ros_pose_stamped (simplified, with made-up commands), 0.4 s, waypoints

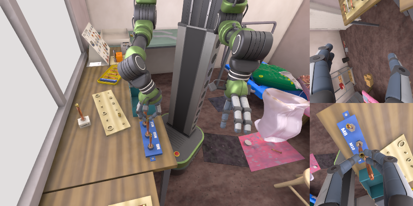R 443 95 141, 8 -5 -100, 56 -82 8, 9, tips 0 -11 145, 12 13 146, -12 17 146. L 380 389 258, 62 35 -71, -61 -35 -71, 126, tips 0 75 145, 12 -74 147, -12 -74 147. Base. Camera 759 396 601, -58 -48 -65, -65 76 1
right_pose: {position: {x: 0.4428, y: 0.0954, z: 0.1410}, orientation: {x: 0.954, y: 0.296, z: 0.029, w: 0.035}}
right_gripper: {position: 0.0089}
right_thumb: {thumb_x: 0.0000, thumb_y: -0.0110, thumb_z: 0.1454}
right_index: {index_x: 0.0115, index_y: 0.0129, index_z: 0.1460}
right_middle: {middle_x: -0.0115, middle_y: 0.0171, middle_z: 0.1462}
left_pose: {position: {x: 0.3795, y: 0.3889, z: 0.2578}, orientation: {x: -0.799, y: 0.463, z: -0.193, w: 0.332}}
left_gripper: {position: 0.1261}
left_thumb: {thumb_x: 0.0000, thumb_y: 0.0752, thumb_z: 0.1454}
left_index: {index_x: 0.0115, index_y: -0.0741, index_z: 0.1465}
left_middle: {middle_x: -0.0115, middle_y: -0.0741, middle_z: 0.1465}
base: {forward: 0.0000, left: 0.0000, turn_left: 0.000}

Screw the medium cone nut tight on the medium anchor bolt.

right_pose: {position: {x: 0.4415, y: 0.1020, z: 0.1413}, orientation: {x: 0.987, y: -0.158, z: 0.013, w: 0.038}}
right_gripper: {position: 0.0000}
right_thumb: {thumb_x: 0.0000, thumb_y: -0.0062, thumb_z: 0.1437}
right_index: {index_x: 0.0115, index_y: 0.0065, index_z: 0.1438}
right_middle: {middle_x: -0.0115, middle_y: 0.0169, middle_z: 0.1462}
left_pose: {position: {x: 0.3797, y: 0.3891, z: 0.2577}, orientation: {x: -0.799, y: 0.463, z: -0.192, w: 0.332}}
base: {forward: -0.0001, left: -0.0001, turn_left: 0.000}
